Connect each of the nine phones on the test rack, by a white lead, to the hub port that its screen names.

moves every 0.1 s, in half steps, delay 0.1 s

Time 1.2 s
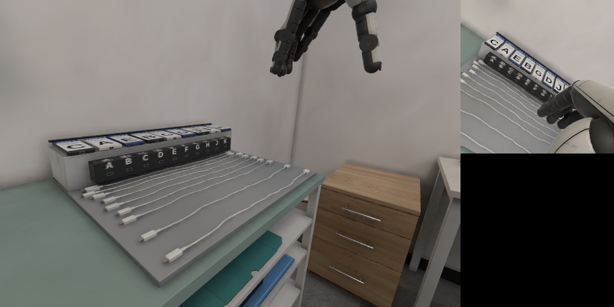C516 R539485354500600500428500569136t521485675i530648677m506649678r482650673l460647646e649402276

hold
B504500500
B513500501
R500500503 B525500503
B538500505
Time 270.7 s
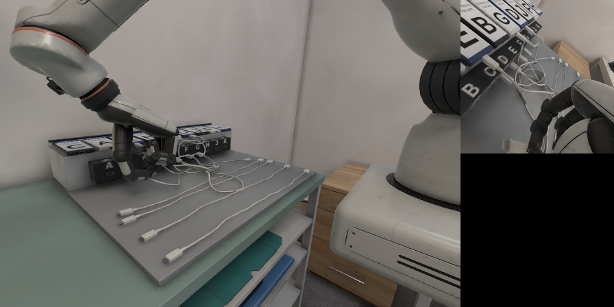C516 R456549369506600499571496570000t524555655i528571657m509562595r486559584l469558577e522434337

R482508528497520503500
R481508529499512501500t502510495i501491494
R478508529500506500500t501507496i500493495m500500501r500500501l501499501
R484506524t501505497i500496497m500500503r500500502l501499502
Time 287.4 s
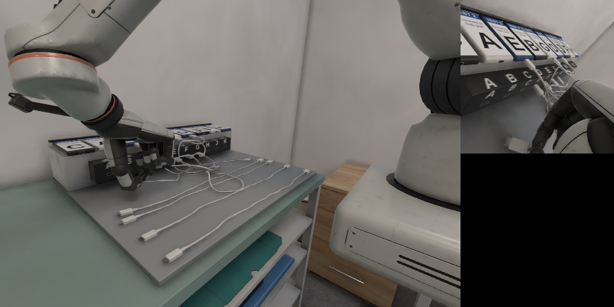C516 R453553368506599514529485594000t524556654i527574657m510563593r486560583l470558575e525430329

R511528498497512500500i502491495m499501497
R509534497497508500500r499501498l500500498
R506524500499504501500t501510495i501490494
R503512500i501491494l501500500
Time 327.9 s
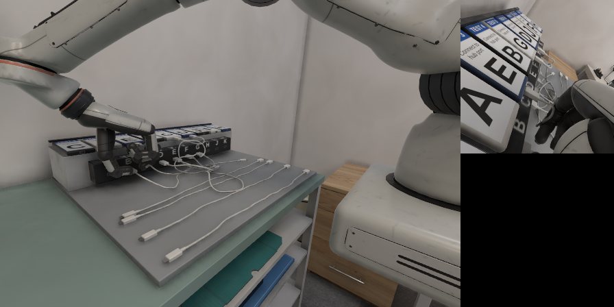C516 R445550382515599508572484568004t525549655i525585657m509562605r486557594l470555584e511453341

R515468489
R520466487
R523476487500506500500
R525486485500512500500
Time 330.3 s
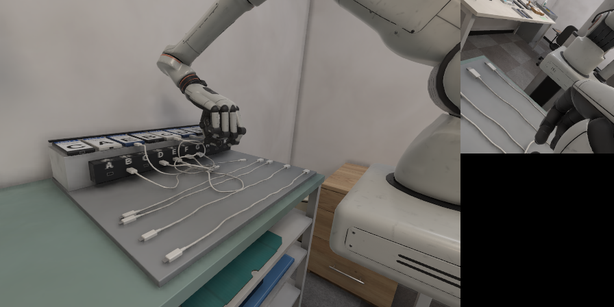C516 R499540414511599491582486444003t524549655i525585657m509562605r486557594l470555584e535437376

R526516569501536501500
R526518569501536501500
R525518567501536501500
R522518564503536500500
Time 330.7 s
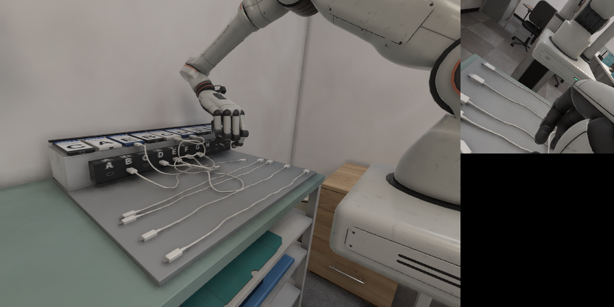C516 R504544429508599488563486424003t524549655i525585657m509562605r486557594l470555584e538446389

R517522556504534502500
R513528546504532502500
R506526530501524501500
R502518517501514501500
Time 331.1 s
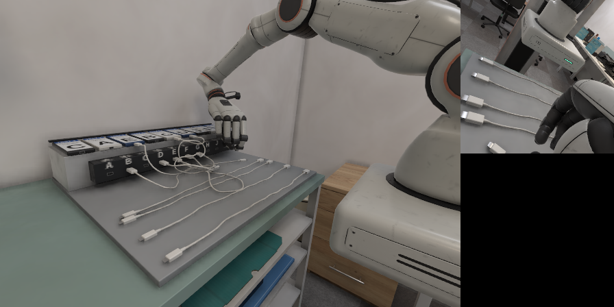C516 R506550439506599487543486411003t525549655i525585657m509562605r486557594l470555584e542455398

R500508506503506503500
R500500500503502503500
hold
hold
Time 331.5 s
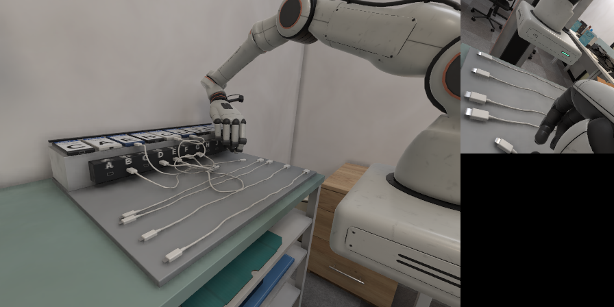C516 R506551440505599488540487409003t525549655i525585657m509562605r486557594l470555584e543455398

hold
hold
R500500497
R499500496
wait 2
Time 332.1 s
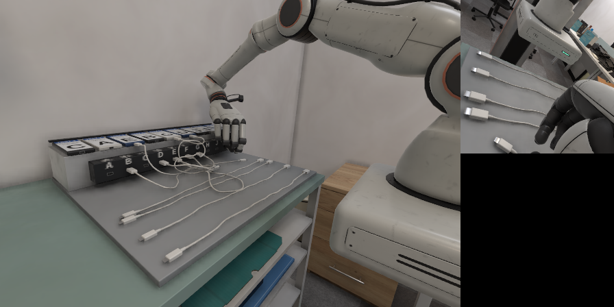C516 R506551440505599488540487409003t524549655i525585657m509562605r486557594l470555584e542455398

hold
R507510502
R515520505
R520530506500498500500
R518532508
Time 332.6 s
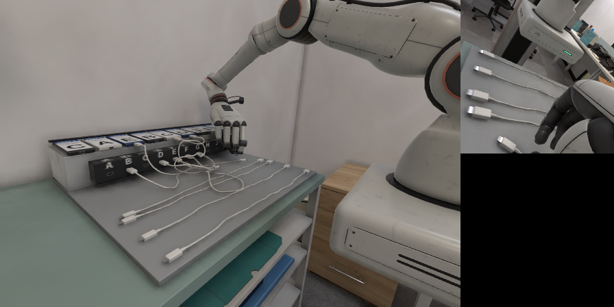C516 R508555440505599488540487409003t525549655i525585657m509562605r486557594l470555584e543456399

R513530505
R506524500
R501516499
R503514497
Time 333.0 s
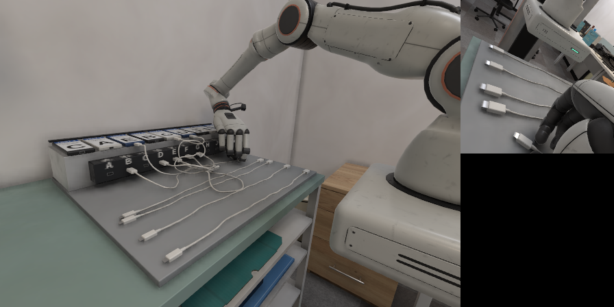C516 R510560442505599488541487410002t525550653i525585657m509562605r486557594l470555584e543458400

R502514496t500498503
Rt500499501i500497499
Rt501505499i502491496m500500497r500500497l500501498
Rt501511496i503485493m500500495r500500496l501501496
Rt502515495i503484492r500500496
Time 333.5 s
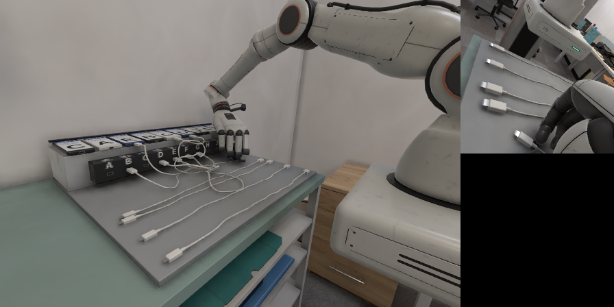C516 R509561442504599489541489410000t525552651i526580654m509562603r486557592l470556583e543459400

Rt502514496i502489495m500500495r500500496l501501496
Rt502513496i502490496m500500496r500500496l501501497
Rt502514495m500500496r500500496l501501497
Rt502515495i502488495m500500496r500501496l500501497
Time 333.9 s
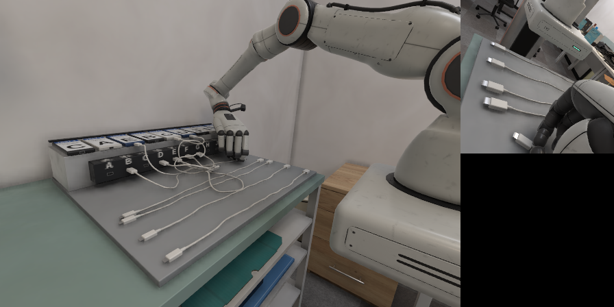C516 R509561442504599489541489410000t525556651i528575653m509562597r486557587l470557578e543459400

Ri501488494m500500496r500501496l500500497
Rt501515494i500487494m500500496r499501496l500501497
R507510493t501516493m500500496r499501496l500501497
R504502493
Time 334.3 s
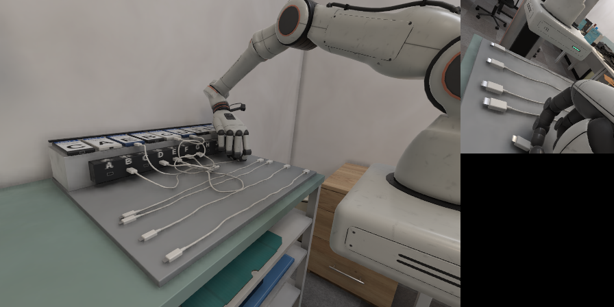C516 R509561442505599490541489410000t524556652i528574654m509562592r486558582l470558574e543458400

R503492492t504517493i503487493m500501498r500502498l500501498
R502482493i503486492m500502498l500501499
R502470496t504516492i503486492r500502499
R504464496t503512494i502490494m500501498r499502498l500501499
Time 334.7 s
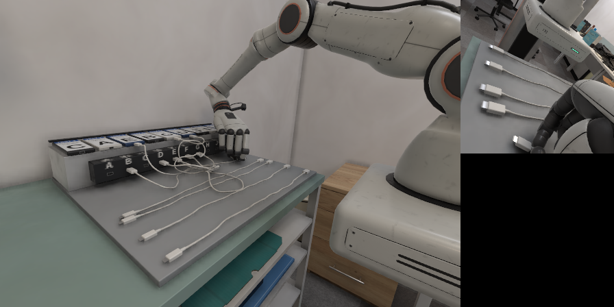C516 R510559441505599489541488410000t523557654i527574655m509563589r486560580l469559572e543457400

R506464495t502508497i501493497
R504476496
Rm500500501r500501500l501499500
Rt503509496
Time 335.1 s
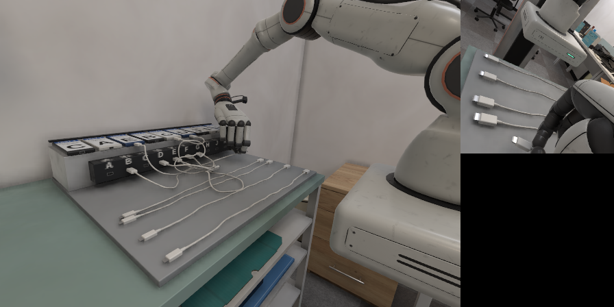C516 R510552441504599489541488410000t523557654i527574656m509564588r485561578l468560571e544453398

hold
hold
R507494496i502492496
R517490492500498500500
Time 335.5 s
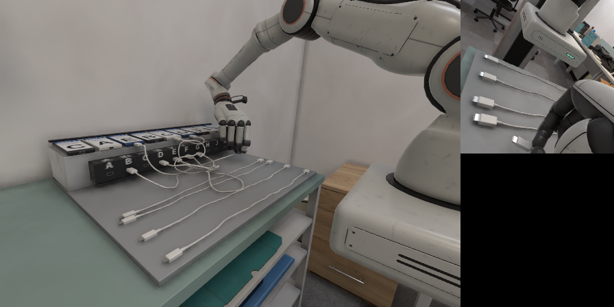C516 R510552441505599488541487410000t523557655i527575656m509564589r486562579l469560572e544452398

R530482485500494500500
R540478482500492500500
R546474482500492500500t502510495i501491495l500500501
R550472480500492500500t502512494i501489494
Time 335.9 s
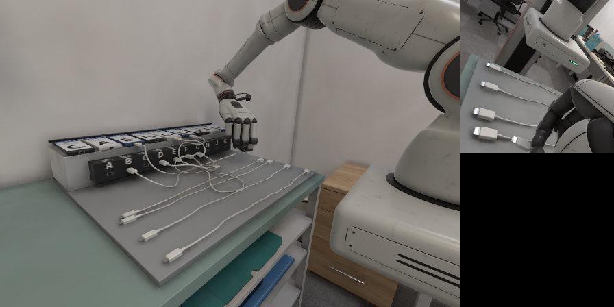C516 R517549438505599489545488412000t524557655i528574656m509564589r486562579l469560572e548443395

R547474478500492500500t503514493i502488493
R548478475501492499500t504516491i503486491
R548484472500492497500t504518490i503484490
R548488469499492499500t503520488i501482488
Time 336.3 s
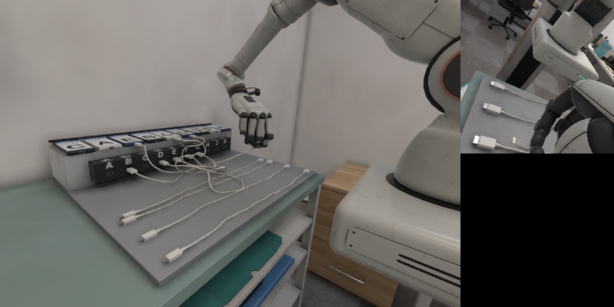C516 R528544433505599491551490414000t523558655i527574657m509564589r486562579l468560572e554432389

R551490466499490499500l501500500
R549492465500490500500
R547494462500492500500
R544496462500492497500
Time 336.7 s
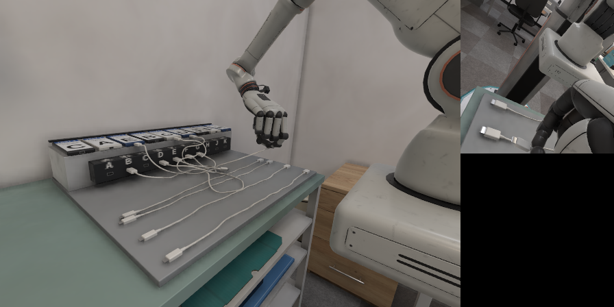C516 R538542426504600492557491418000t523558655i527574657m509564589r486562579l469560572e559423382

R541500459500492497500
R537504455499492499500
R533506453499492499500
R528506457500492500500
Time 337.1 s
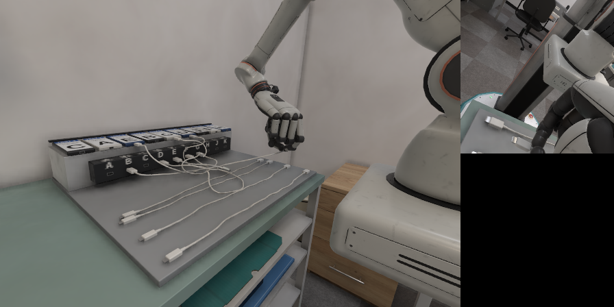C516 R546543417505600492561491422000t523558655i527574657m509564589r486562579l469560572e563418376

R522504468500494500500
R515502478499496499500
R509500489t504518490i503483490
R504500496t503514493i502487493m500500499r500500499l500500499
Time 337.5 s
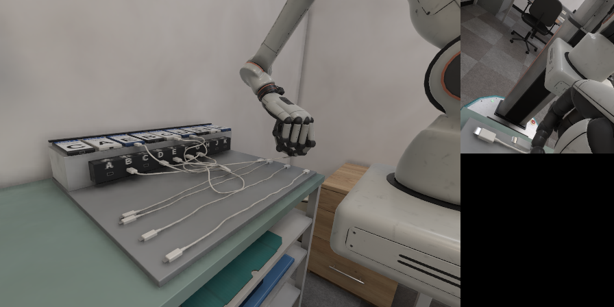C516 R550544410506600493565491424000t523558655i527574657m509564589r486562579l469560572e564415373

Rt502509495i501491495
Rt503510495
R500498500l501500500
R494498497500496500500m500500501l501500501
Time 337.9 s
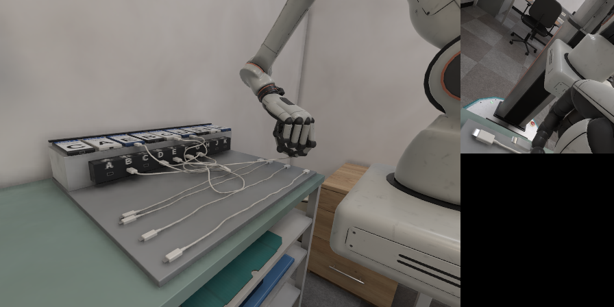C516 R550544410506600492565490424000t523557655i526574657m509564588r486561578l468560571e564415373

R486500491500488500500
R471500483500480500500
R460500477499472501500r499500500
R451500474499466501500t503511494i502490494
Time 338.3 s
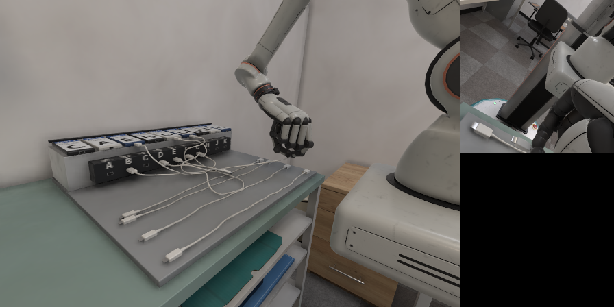C516 R545545408507599493572490432000t523557655i526574657m509564589r486562579l468560572e560416370

R447502473500464503500t503513493i502488493
R447502476500464503500t504515492i503487492
R447502473499462501500t504517490i503485490
R449500474499462501500t504519489i504483489
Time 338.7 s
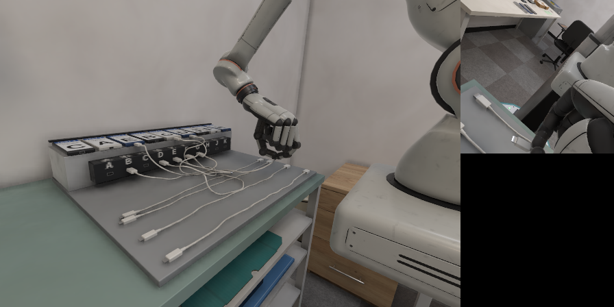C516 R534545403508600494589490455000t523557655i526574657m509564589r485561579l468560572e553416365

R446500474499462501500t505521488i504481488
R446500474497464503500
R447500473497464503500
R449500474500462503500
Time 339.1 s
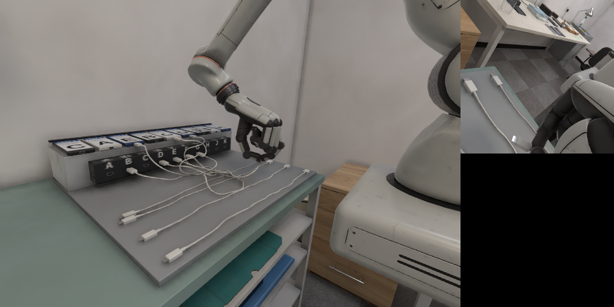C516 R523545398509599495597490478000t523558656i527574657m509564589r485561579l468560572e549417361

R449498474500462503500
R447498476499464501500
R446498474497462503500
R449498474497462503500
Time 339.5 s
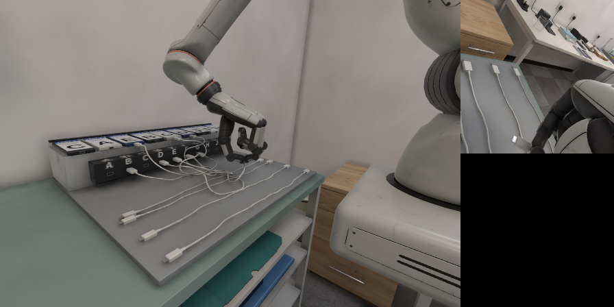C516 R511545393510599497599491507000t523558656i527574657m509564589r485561579l468560572e544418354

R449496474499462501500
R449496474499464501500
R447496476499464501500
R444496484499466501500
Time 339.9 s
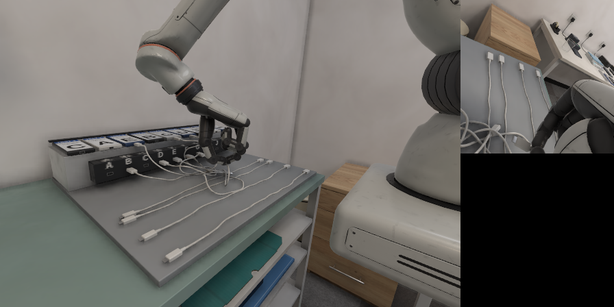C516 R499545387510599498593491535000t523558656i527574657m509564589r485561579l468560572e540419348

R441496495499472501500
R435492512499480501500
R431488526500486503500t504519489i504483489
R428486537500490503500t504521488i504481488
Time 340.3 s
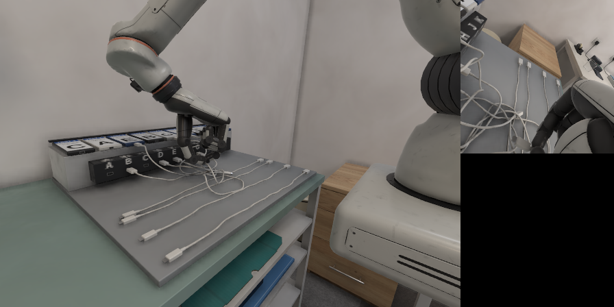C516 R483544387511599499583491555000t523558656i527574657m509564589r485561579l468560572e533424346

R428484543500492503500
R429482547500494503500
R432482547500494503500i504481487
R443484542500494503500
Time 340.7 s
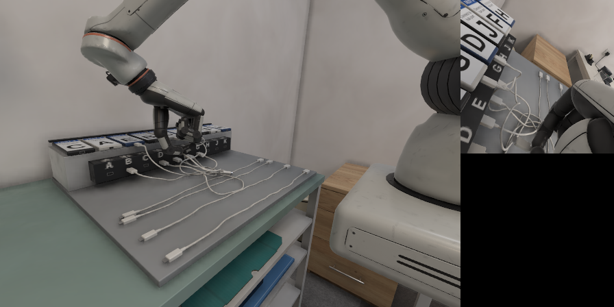C516 R467540396511599499580492560000t523558656i526574658m509564589r485561579l468560572e525433350

R453486538
R471490524
R484494515
hold
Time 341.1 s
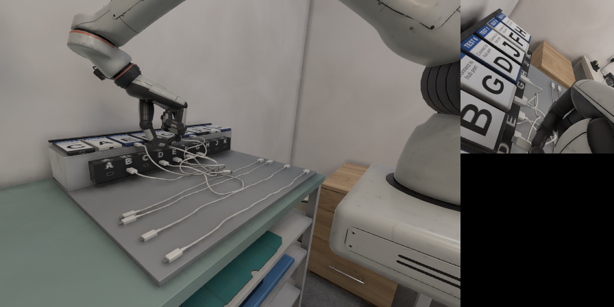C516 R458538403511599499579492561000t523558656i527574658m509564589r485561579l468560572e521439353

Rt504517490i503484490
Rt503513493i502488493m500500499r500501499l500500499
Rt503511494i502490494
Rt503511494l501500500
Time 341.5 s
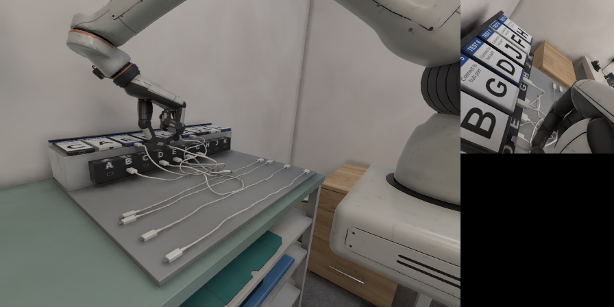C516 R457538404510599499578492562000t523558656i526574658m509564588r485562579l468560572e521439353

hold
hold
R503498503m500500501r500499501
hold
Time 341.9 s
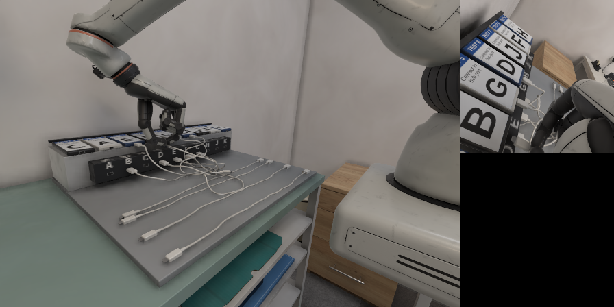C516 R457538404510599500578492562000t524558656i528574658m509564588r485562579l468560572e521439353

hold
hold
R501496501499498501500
R499496501497498503500
R497496503497500503500
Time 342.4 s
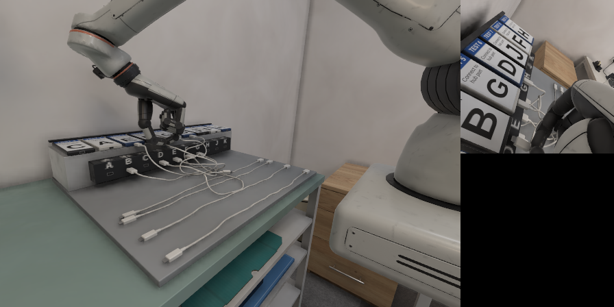C516 R457538404509600499578494562000t524558656i528574658m509564589r486561579l468560572e521439353

R497498506
R497498506
R497498506499500501500
R497498508496496501500
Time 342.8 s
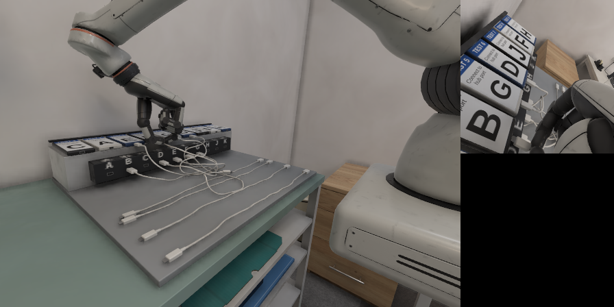C516 R456538405509600497578495562000t524558656i527574658m509564589r486561579l468560572e521440354

R498496510494492503500t502512493i501489493
R498496510496492501500t503514492i502487492
R495494510496492501500t503516491i502485491
R493496510t504517490i503484490
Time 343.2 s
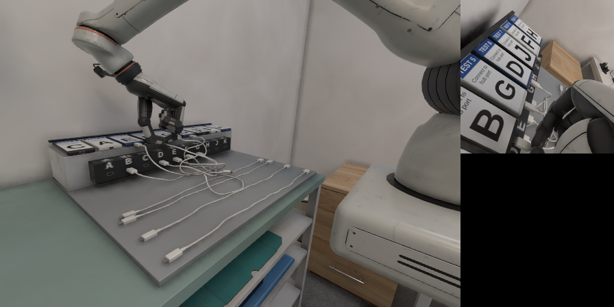C516 R456538406509599494575498566000t525558656i532574658m509564589r486561579l468560572e521439355

R488496511t503519488i499482488
R488498508t504521487i501481487
R494498508
hold
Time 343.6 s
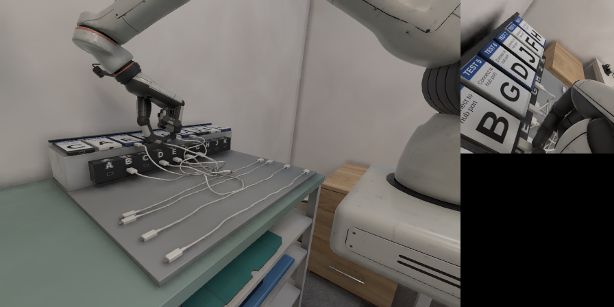C516 R454538407508599493575498567000t521558656i526575658m510564589r486561579l468560572e521441355

hold
R493496507
R491496508
R491496511
R490496512
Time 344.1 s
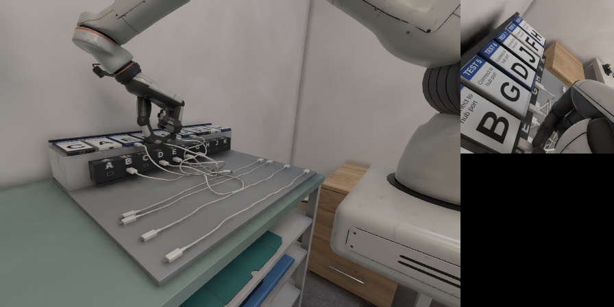C516 R454538407508599493575498566000t521558656i526575658m510564589r486561579l468560572e520441355

hold
hold
R496496507
R500496503
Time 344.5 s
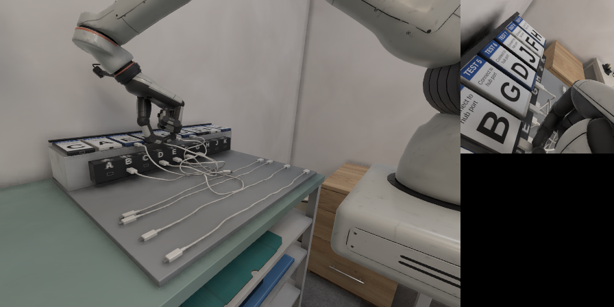C516 R454538407508599493575498566000t521559656i526575658m510564589r486561579l468560572e521441355

R501496501t505514491i503487491m500500503r500499502l501499502
Rt504501497i501500496m499498509r500499506l502497508
Rt503492499i499509499m499496512r501495510l501498508
Rt503490499i498510499m499499512r500497511l501497510
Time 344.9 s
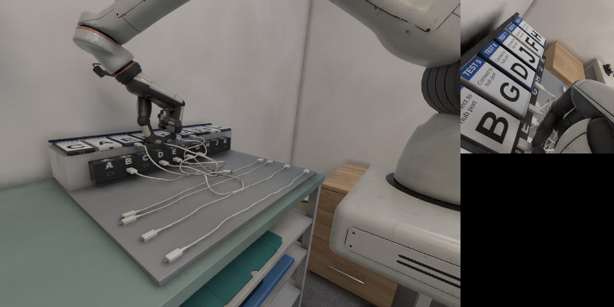C516 R454538407508599494575498567000t522558655i527576656m509563595r486560584l469557576e521440355

R500496503t503489501i498510501m500500509
Rt503492501i499504501m500500503r500501504
Rt501498500i499500500m500500502r500500502
Rt499501500i500499500
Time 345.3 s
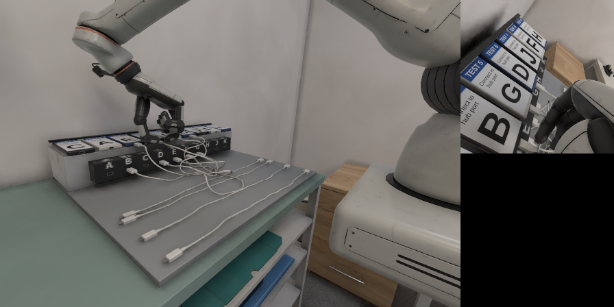C516 R454537408508599494574498567006t525546655i525586657m509562605r486557593l470555584e521440355

Rt499503500i500499500
Rt499502500
R504494499
R504492499
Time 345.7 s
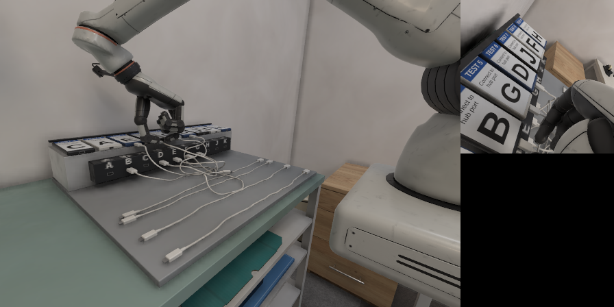C516 R454537407508599494574498567004t524549655i525586657m509562605r486557594l470555584e521440355

R506484497
R509478495
R516470491
R522468485
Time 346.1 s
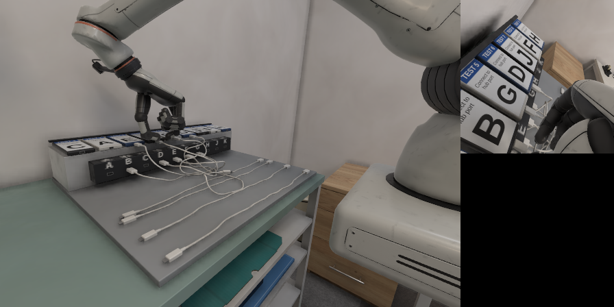C516 R455534406508599494574498567004t524549655i525585657m509562605r486557594l470555584e523437354

R525478480503496500500
R529492473503490500500
R545498455503484500500
R563496438503478500500
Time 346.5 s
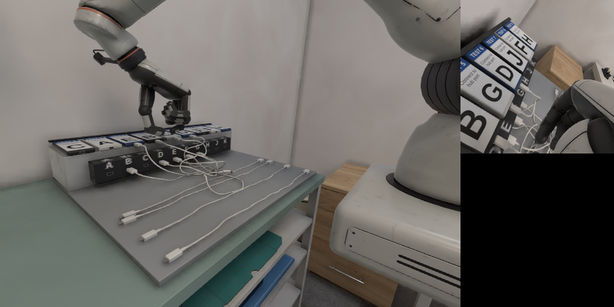C516 R461531401508600496570497571004t524549655i525585657m509562605r486557594l470555584e530427349

R572496427504474502500
R572502422504472502500
R568508415504472502500
R559514414506472500500
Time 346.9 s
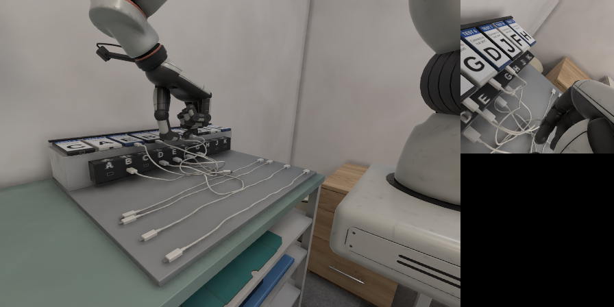C516 R473531387507600500557496582004t524549655i525585657m509562605r486557594l470555584e542416341

R546524424504472502500
R530532439503476503500
R513530461501482501500
R499524482500488500500
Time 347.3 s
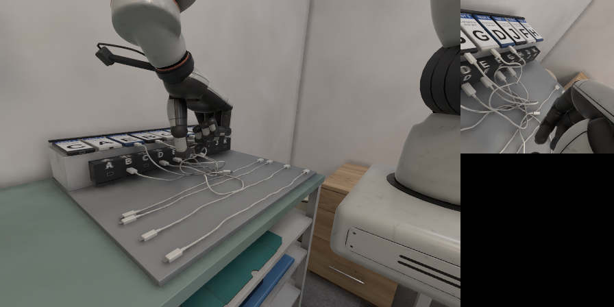C516 R483537370503600506537493593004t524549655i525585657m509562605r486557594l470555584e552410332

R499514496499494499500
R500504500
hold
hold
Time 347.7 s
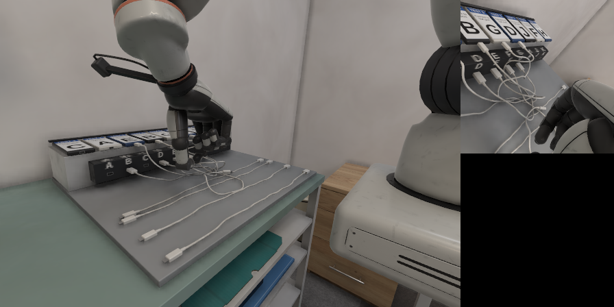C516 R482540368504600506533493594004t524549655i525585657m509562605r486557594l470555584e551410332

hold
Ri501499500
R501498501
Ri500499500
hold
R501498501
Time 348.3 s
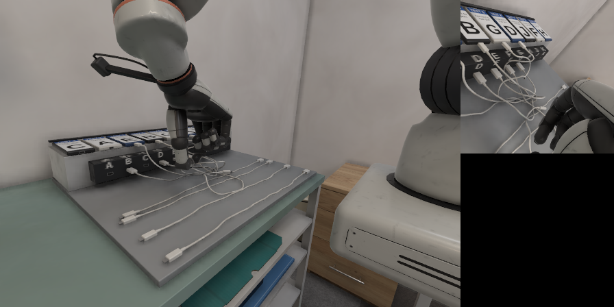C516 R482540368504600506533493594003t524549655i526585657m509562605r486557594l470555584e551410332

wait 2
R503500503500504500500t500498500i499502499
R504502507500510500500
R504504510500520500500
R507504513500528500500
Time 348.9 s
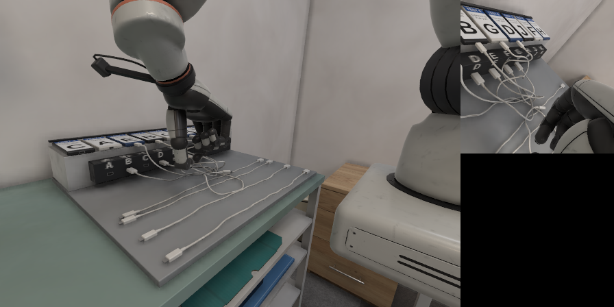C516 R482540369504600506539493592005t524547655i525586656m509562605r486557594l470555584e549411333

R508504514500530500500
R507506516500532500500
R507506516500534500500
R508506517500534500500
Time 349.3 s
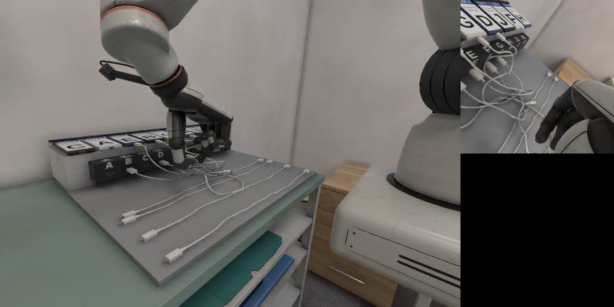C516 R483542372505600505559493580006t524547655i525587656m509562605r486557594l470555584e543415335

R508506517500532500500
R507506516500532500500
R507506516500532500500
R508506517500534500500
